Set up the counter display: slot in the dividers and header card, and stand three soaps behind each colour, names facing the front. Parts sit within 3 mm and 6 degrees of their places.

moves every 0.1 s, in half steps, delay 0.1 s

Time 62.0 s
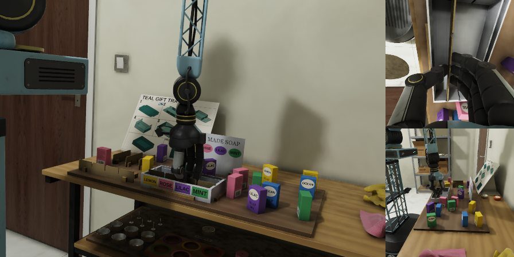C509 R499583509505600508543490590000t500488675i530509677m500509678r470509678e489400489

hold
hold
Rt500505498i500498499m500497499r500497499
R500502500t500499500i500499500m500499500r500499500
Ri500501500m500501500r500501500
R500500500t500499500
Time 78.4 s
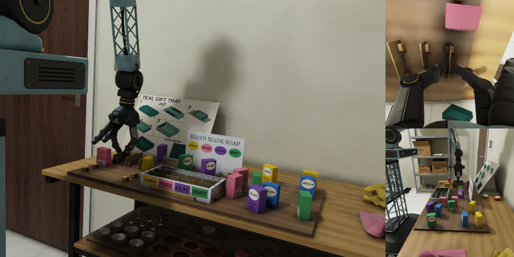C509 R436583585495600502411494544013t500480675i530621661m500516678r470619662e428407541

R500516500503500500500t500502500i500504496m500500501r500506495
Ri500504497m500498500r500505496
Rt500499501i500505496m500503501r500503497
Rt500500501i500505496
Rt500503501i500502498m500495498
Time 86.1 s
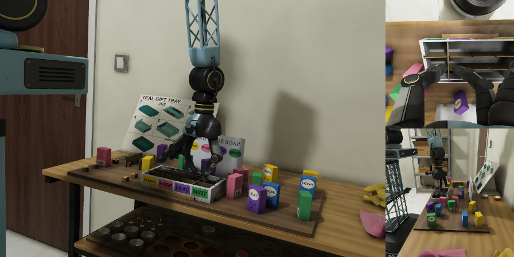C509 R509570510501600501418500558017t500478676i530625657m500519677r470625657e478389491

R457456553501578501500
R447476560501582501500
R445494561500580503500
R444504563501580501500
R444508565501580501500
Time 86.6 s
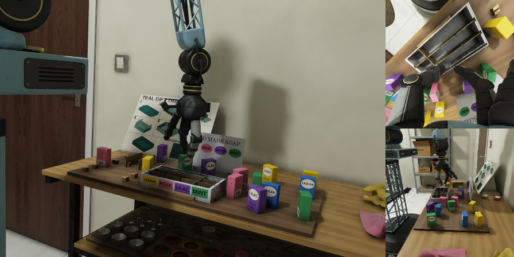C509 R499562521500600502467498594019t500478676i530625657m500520678r470625657e463385501

R444510563503580500500
R444510563503578500500e427514568
R444510563503578500500e418516568
R442510564501578499500e413518566
R444510560501576499500e411520561
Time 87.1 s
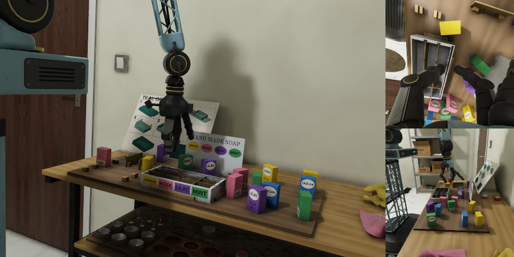C509 R485564537502600503535496594019t500478676i530625657m500520678r470625657e446387518

R445510558501574499500
R448508558501574499500
R448510558501572499500
R449508557501570499500
R449510554501570499500
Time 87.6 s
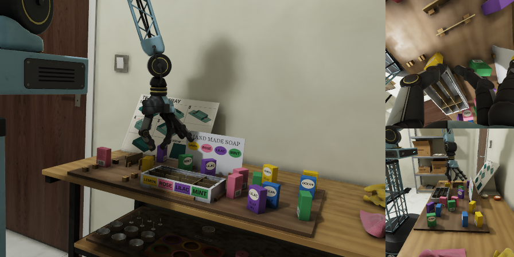C509 R471567554505600502588495547019t500478676i530625657m500520678r470625657e417395535

R449508557501570499500e387544543
R449510557501572499500
R449512557500570497500
R451514555500570497500
R448520558500564497500
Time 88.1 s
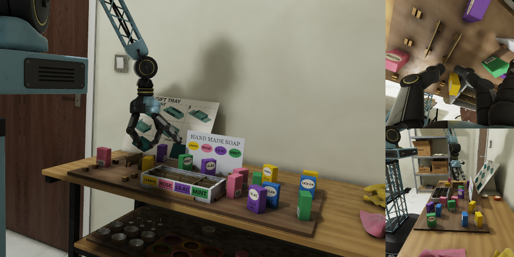C509 R459569566506600499600494493019t500478676i530625657m500520678r470625657e394405543

R447528560501554499500e415564523
R459536544500534500500
R478536526500516500500
R494522509
hold
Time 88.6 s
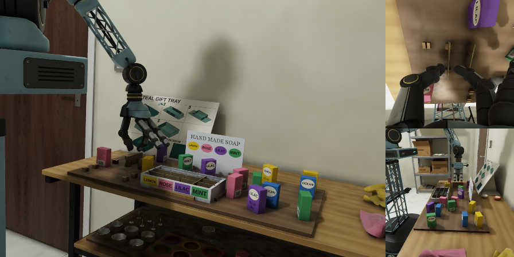C509 R449576578507600496589492456019t500478676i530625657m500520678r470625657e377419549

R500500500
hold
hold
R501512499t500504499m500498500
R500528497t500503499i500499501r500499501
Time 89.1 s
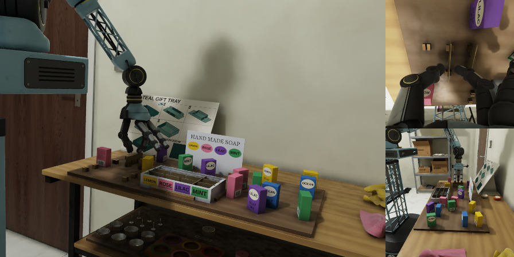C509 R449577578506600496589493456019t500478676i530625657m500520678r470625657e377419549

R501538496t500506498i500496504m500494498r500496504
R500536497t500502500i500499500m500499500r500500501
R500522497t500501500m500499500
Rt500503499i500498502m500496499r500499501
R501500499501502501500t500499500i500502498m500502501r500501499
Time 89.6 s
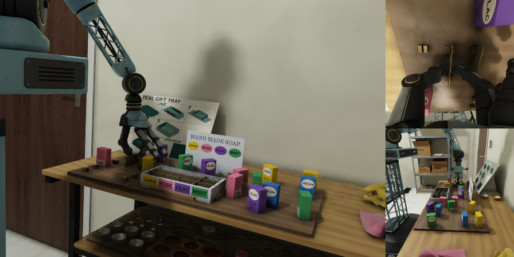C509 R449585578506600496589493456011t500482675i530622658m500517677r470623658e380424552

Rt500502499i500500501m500498499r500501499
Rt500498501i500501499m500502501r500502498
Rt500503501m500495498
R500498500
hold
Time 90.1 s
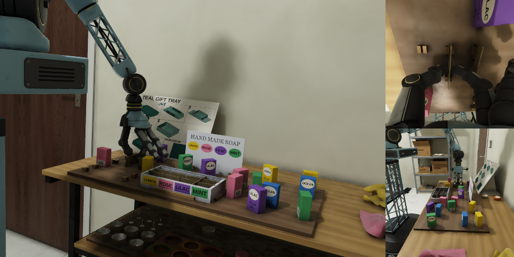C509 R449585578506600497589493455010t500482676i530624658m500515677r470622659e381424552

Rt500503500m500496499
hold
Rt500502500m500497500
R500500500t500502500m500497500
Rt500503499m500496499
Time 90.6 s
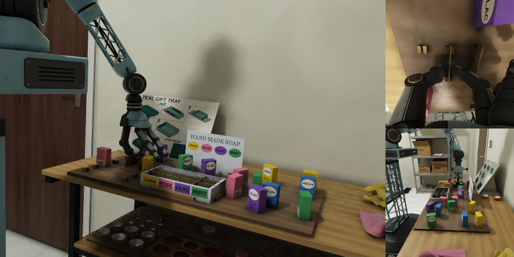C509 R449585578506600497589493455001t500486676i530625657m500510675r470622659e381423552

Rt500504499m500496499
Rt500505499m500495498
Rt500506498
hold
hold
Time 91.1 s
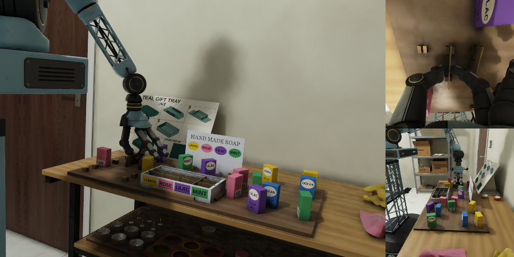C509 R449585578506600497589493455000t500487676i530625657m500509676r470622659e381423552

R500484500
R501462499
R506430491e480454475
R515410476
R535410447
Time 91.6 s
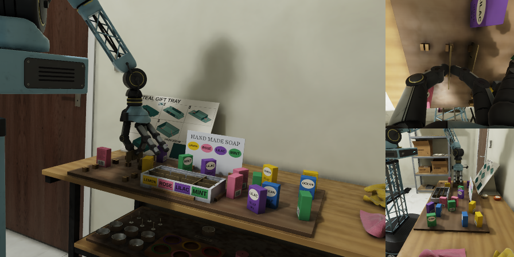C509 R449578577506600497589493455000t500488676i530625657m500509676r470622659e379419549

R556428418
R571456393499500499500e558442473
R574478385e573454480
R574492382e586464484
R577496382e597466481
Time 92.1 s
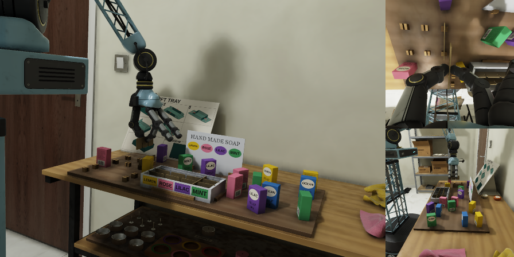C509 R462562557507600497589493455000t500488676i530625657m500509676r470622659e389402541

R578498381e603472478
R574500385e606476475
R567514395499500499500e607488479
R557530411e605504485
R535540442e582518497
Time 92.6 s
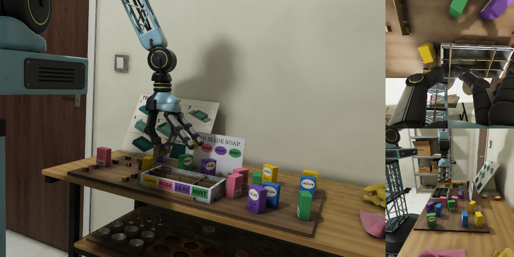C509 R480563528507600497589493456000t500488676i530625657m500509676r470622659e416395535

R515538473e551522505
R503524494e521516507
Re506508503
hold
hold
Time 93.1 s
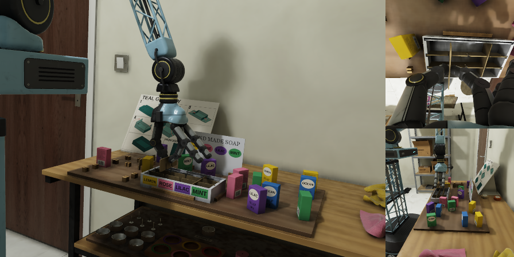C509 R485570521507600496589492456000t500488676i530625657m500509676r470622659e428398535

hold
R500508500503500506500
R501516499506500511500
R503520497e535514501
R501516499e518514504
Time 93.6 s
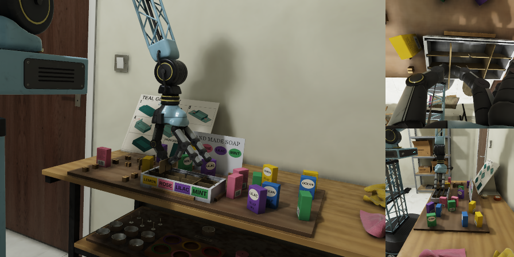C509 R485572520502600499589497455000t500488676i530625657m500509676r470622659e432399535

R497514500e509512506
R499516499e510512504
R500520497e514516506
R499524499e516518507
R500528500e520522508
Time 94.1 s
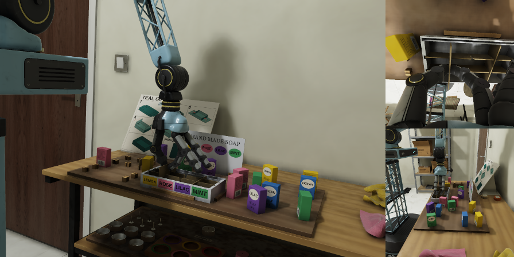C509 R485576520502600499590498455000t500488676i530625657m500509676r470622659e435403536

R503528500e520522508
R500526500e514522508
R500522500
R499512499
R501504499
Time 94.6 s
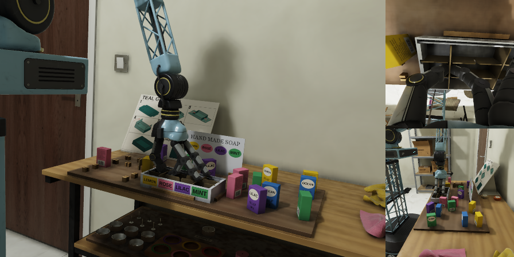C509 R485583520502600499589498455000t500488676i530625657m500509676r470622659e439408538

hold
hold
hold
Rt500499500m500498499r500501499
R500498500t500499500m500499500r500501500
Rm500501500
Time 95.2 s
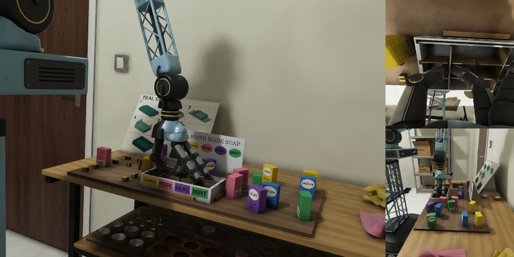C509 R485583520502600499589498455000t500487676i530625657m500510676r470622659e440408538

R500498500
Rt500499500m500501500r500499501
R500496500m500502500r500497503
R500484500t500495500m500505500r500498502
R499468501500496500500t500492499m500509501r500502498
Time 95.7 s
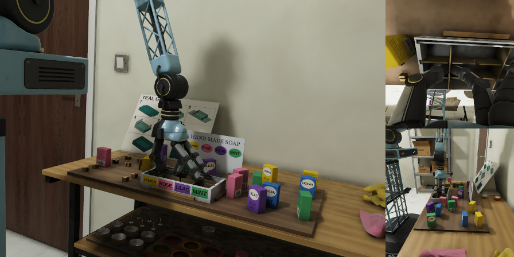C509 R485583520502600499589498455002t500485677i530625657m500511676r470621660e439408538

R497452506500480500500r500504497
R494442511500458500500m500504502
R490446521500438500500t500498500r500502498
R487454527500426500500m500501501r500501499e470458479
R485466535500422500500
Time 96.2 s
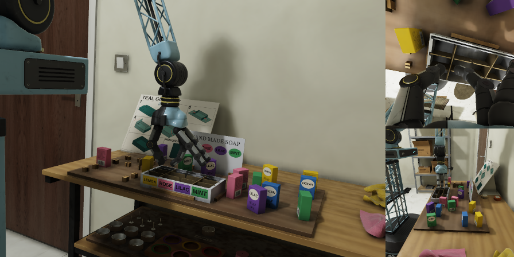C509 R484571522502600500598498479018t500478676i530625657m500520678r470624658e434398533

R482474541499422499500
R480484543500422497500
R478490545501422499500e494482486
R481494545501422499500
R479498550500424500500
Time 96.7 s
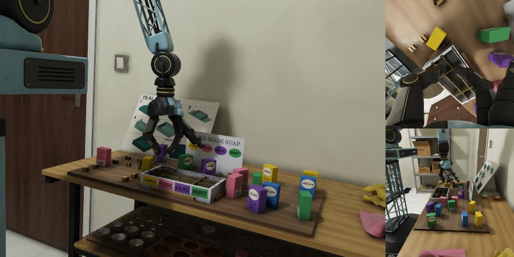C509 R479565532503600502589496546019t500478676i530625657m500520678r470625657e430391529

R478500548500424500500
R479502547503422500500
R479502547503422500500
R481504545503424500500e513500496
R478504548501422499500e507504501
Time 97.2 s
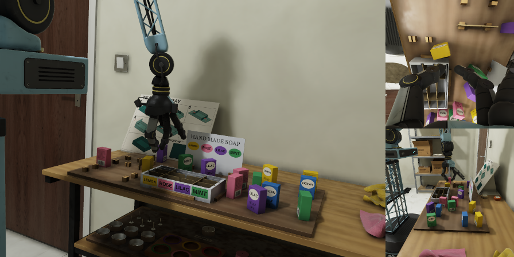C509 R474565544502600504540495592019t500478676i530625657m500520678r470625657e432389526

R478504548503422500500e511504500
R479504547501422501500e516504498
R482504547501424501500e517508500
R481506548503424500500e516510501
R479508547503422500500e514512506
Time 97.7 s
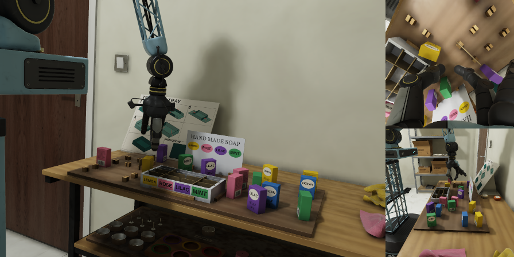C509 R469566557498600505473495596019t500478676i530625657m500520678r470625657e434391527

R481512545501422501500
R481516545501424501500
R482528544501432501500
R482536538501442501500
R489540526500464500500
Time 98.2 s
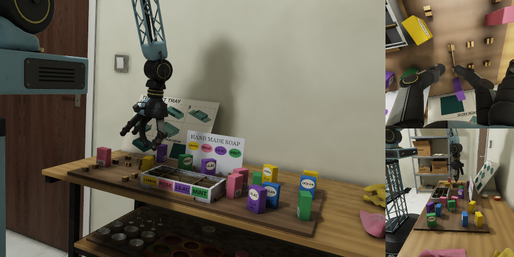C509 R464570568495600504419493559019t500478676i530625657m500520678r470625657e438396530

R494536511500484500500
R499522501503496500500
hold
R501500499
R500500500500500500500
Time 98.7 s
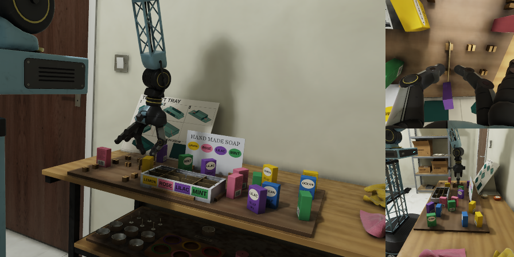C509 R463577572494600504410493544019t500478676i530625657m500520678r470625657e442402533

hold
R500508500t500503500m500496500
R501520499t500503499i500499501m500496498r500499501
R500532497t500501500i500500499m500499500r500501500
R500536497i500500499m500499500
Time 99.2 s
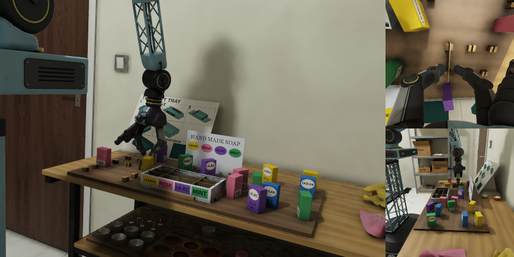C509 R463579572494600504410493544015t500479676i530625657m500518678r470625657e443403534

R499528499t500503499i500498501m500496499r500498502
Rt500501500i500501499m500500501r500499500
Ri500501500m500499500
Rt500503499i500499501m500495498r500499500
R500500500t500499500i500500501m500499500r500503497
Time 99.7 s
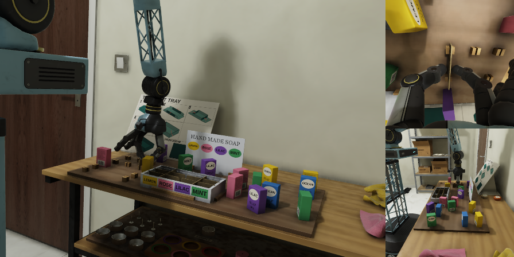C509 R463584571494600503410493544012t500481675i530625657m500516678r470621660e445407536

Rt500503501m500495498r500504497
Rt500503501m500495498
Rt500503501m500495498
Rt500504500m500496499
Rm500496499
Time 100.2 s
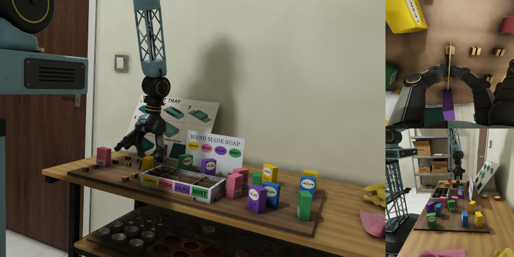C509 R462585571494600504410493544003t500484676i530624657m500510675r470623659e445407536

Rt500503500m500496499
Rt500504499m500496498
Rt500505499m500495498
Rt500506499
hold
Rt500506498
Rt500506497
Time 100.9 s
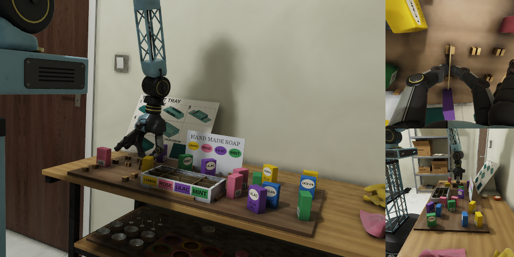C509 R463584571494600504410493544000t500487677i530624657m500509676r470623658e445407536

hold
hold
R500486500
R500468500
R503442497e473454479
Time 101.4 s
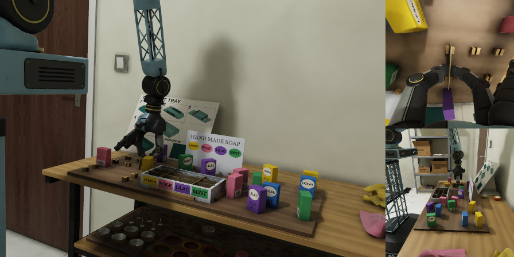C509 R463583572494600504410493544000t500488676i530624657m500509676r470623658e445407535

R504422490
R518406473
R531406452
R549432425
R560464408
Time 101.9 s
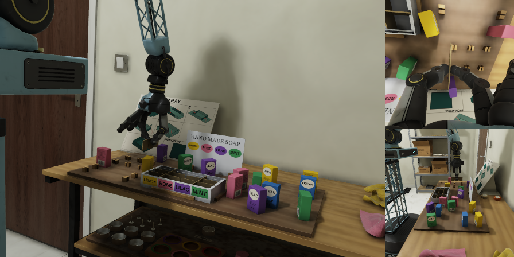C509 R467563565494600504410493544000t500488676i530624657m500509676r470623658e440391525

R566492396499500499500e555478447
R569506393e560490450
R566512393e566496450
R567514395e572500444
R567514395e572502442
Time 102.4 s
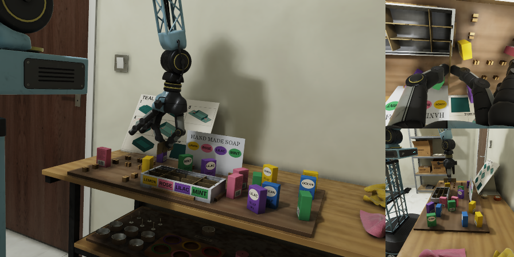C509 R483562539495600504410494544000t500488676i530624657m500509676r470623658e454385510

R566516396e569506442
R556520406
R549524422
R532528450
R517528474
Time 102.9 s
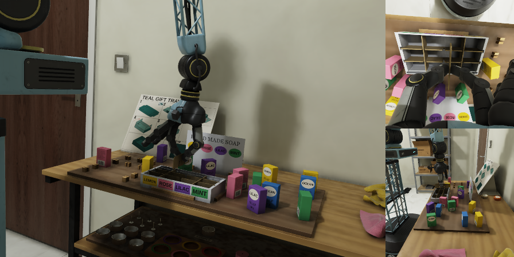C509 R497567516495600504410494544000t500488676i530624657m500509676r470623658e471387496

R504518493
hold
hold
R497508500496502496500
R499516501494502492500
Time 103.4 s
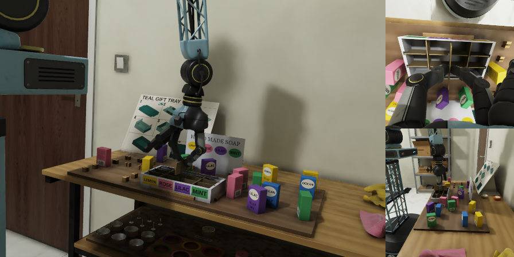C509 R498570514495600503410494544000t500488676i530624657m500509676r470623658e476390495

R497520503496500493500
R500516500
R500516497
R500516500
R499520501
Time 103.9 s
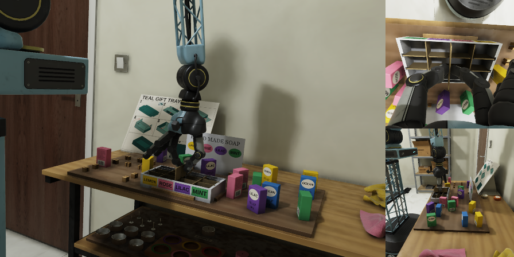C509 R498574514498600501410498544000t500488676i530624657m500509676r470623658e475393500

R499524499
R500528497
R501528499
R500526500
R500522500
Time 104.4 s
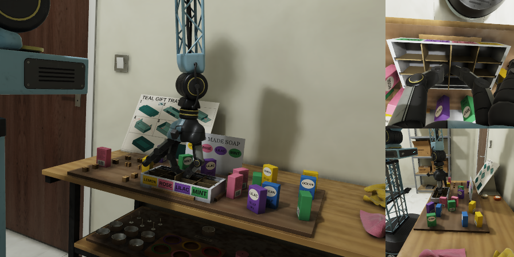C509 R498581514499600501410498544000t500488676i530624657m500509676r470623658e479398502

hold
R500506500
R500500500
hold
hold
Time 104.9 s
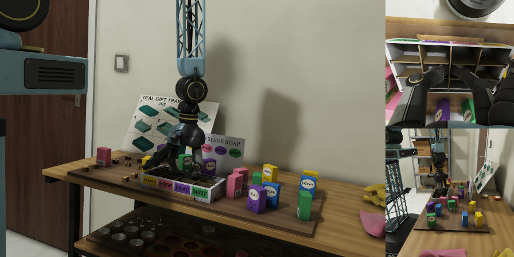C509 R498583514499600501410498544000t500488676i530624657m500509676r470623658e481401502

hold
hold
hold
hold
R500498500t500499500m500496499
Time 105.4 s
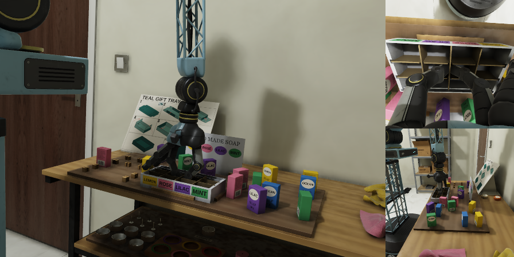C509 R498583514499600501410498544000t500488676i530624657m500509676r470623658e481401502

Rt500499500m500499500
R500498500m500501500
hold
Rm500501500
R500496500t500499500m500501500
R500486500t500497500m500503500
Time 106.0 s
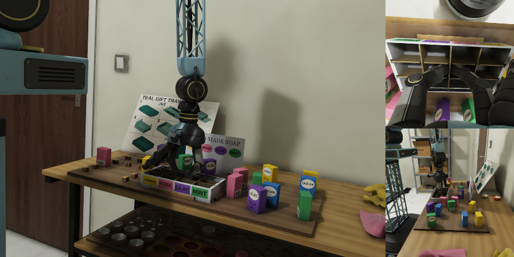C509 R498583514499600501410498544001t500486676i530624657m500511676r470623658e480400502

R500470500500502500500t500492500m500508501
R501444504500512500500t500492499m500509501r500501499
R506420511500524500500m500507501e438438495
R514406528500546500500t500497500m500503501e418434506
R522406549501564501500r500501499e411444522
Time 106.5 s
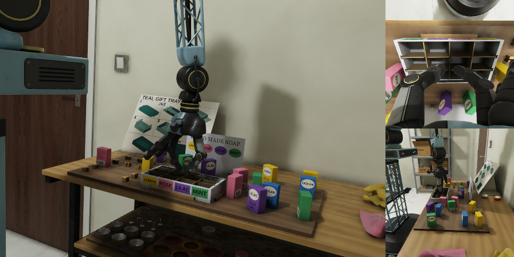C509 R498573515499600501414498551017t500479676i530624657m500519677r470624658e473392500

R533420572501574501500
R542436586501576501500
R546456596500576503500
R549468601501574501500
R550474603500574500500e450538574
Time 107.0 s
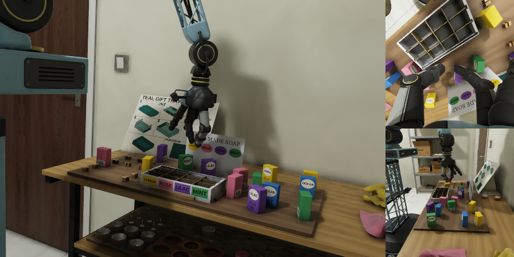C509 R507554532499600504459496591020t500477676i530624657m500520678r470625657e454385510

R550474603501574499500e450542574
R549476604501574499500
R549480601501572499500
R546488593501562499500
R539500580501548499500
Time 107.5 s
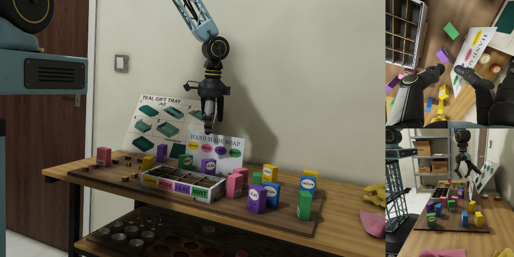C509 R519548558501600504523496597020t500477676i530624657m500520678r470625657e443396527

R526514554501528499500e496544535
R516524527e502530521
R504518507
hold
R500500497501500499500
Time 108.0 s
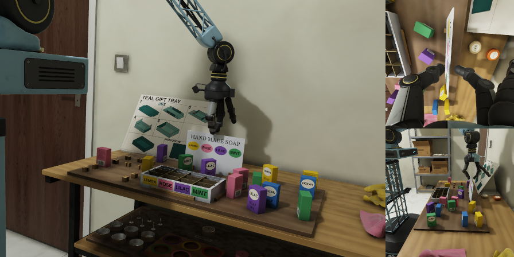C509 R525550570503600504544496590020t500477676i530624657m500520678r470625657e442406536

hold
R500500500
R501508501t500502500m500498501
R503522500t500504499i500499501m500496499r500499501
R501534499499500501500t500502500i500500499m500499500r500500499
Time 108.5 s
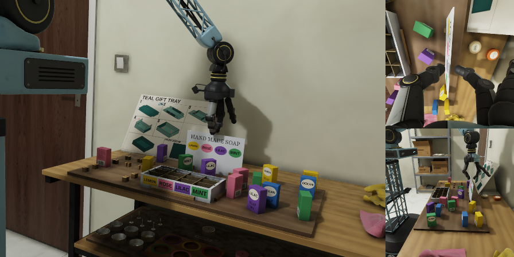C509 R525551570503600504544495589019t500478676i530624657m500520678r470625657e442406536

R503536500m500499500r500500499
R501528499497500500500i500501499r500501499
R501516499
hold
hold
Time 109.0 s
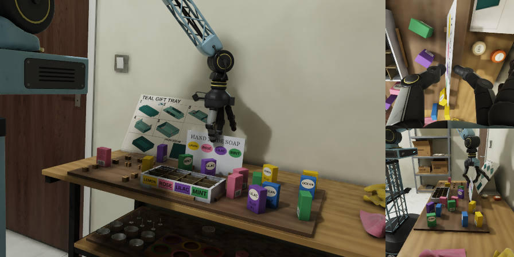C509 R526558570503600503544497590015t500480676i530625656m500518678r470625656e445411538

hold
Rt500504500m500497500
Rt500505500m500495500
Rt500505500m500495500
Rt500505500m500495500
Rt500505500m500495500
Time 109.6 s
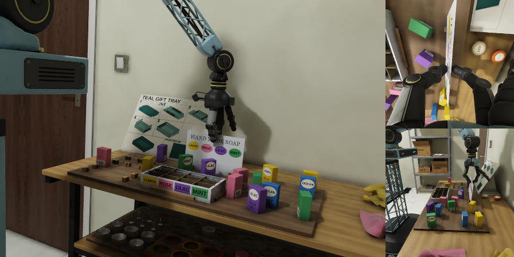C509 R526558570503600503544496590007t500483676i530625657m500514678r470625656e445410538

Rt500505500m500495500
Rt500501500m500499500
Rt500503498i500498502m500495497r500498502
Rt500506497i500493506m500491495r500493506
Rt500507497i500493506m500488495r500493506
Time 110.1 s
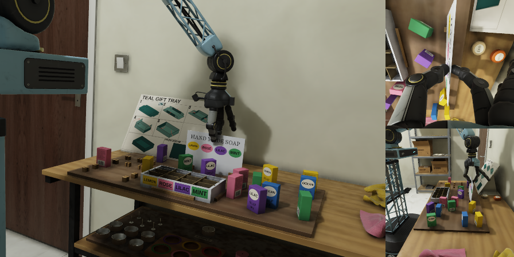C509 R526558570503600503544496590000t500487676i530624658m500510678r470624657e445410538

R500492500t500507497i500492506m500490496r500492506
R500476500i500492506m500490496r500492506
R497450497i500492506r500492506e483472489
R496422493i500492505r500492505e474454480
R489406475503500500500i500492505r500492505e467432465
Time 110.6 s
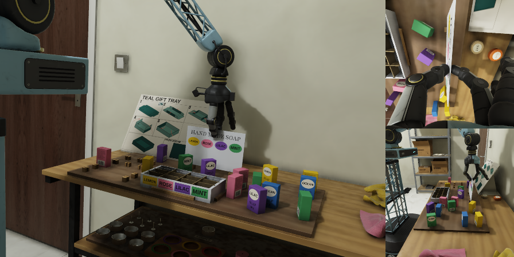C509 R526552569503600503544496590000t500488675i530612667m500509677r470612667e443408537

R477402449504500499500i500492505r500492505
R461426420504500499500i500492505r500492505
R450460397504500499500i500492505r500492505
R444494386504500499500e485430435
R443510382e494442438
